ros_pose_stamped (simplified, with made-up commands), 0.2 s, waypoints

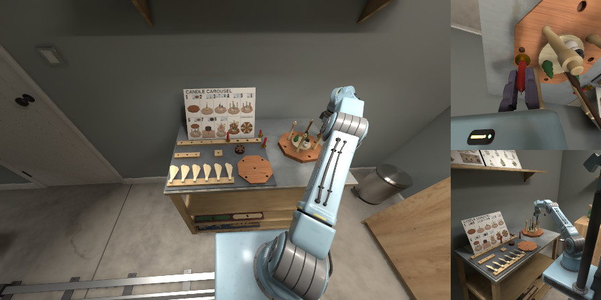R 638 -383 130, -1 0 -100, -49 87 0, 12. Base. Camera 19 181 661, 68 -3 -73, -5 -100 0
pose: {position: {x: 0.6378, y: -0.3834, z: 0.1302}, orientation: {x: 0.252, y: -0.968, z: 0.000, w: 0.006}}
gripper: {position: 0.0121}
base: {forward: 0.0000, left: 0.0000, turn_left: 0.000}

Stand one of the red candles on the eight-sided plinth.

pose: {position: {x: 0.6447, y: -0.3837, z: 0.1022}, orientation: {x: 0.260, y: -0.966, z: 0.001, w: 0.001}}
gripper: {position: 0.0002}
base: {forward: 0.0000, left: -0.0001, turn_left: 0.000}
